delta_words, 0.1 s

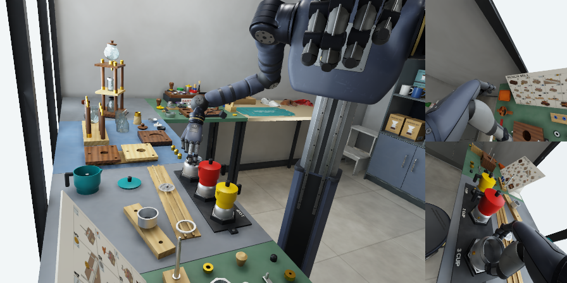R -22 452 1005, 0 100 0, -12 0 -99, 56, tips 14 11 124, 24 82 125, 6 83 125, -10 43 55, -22 42 51. L 119 2 299, 0 100 0, 50 0 87, 96, tips 15 12 123, 21 -106 124, 4 -106 125, -13 -107 122, -28 -104 102. Base. Camera 538, 4 35 94, 99 -11 0

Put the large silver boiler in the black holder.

R down 5 close 15t501527496i499488498m500485497r500499500l501499500 B500500500
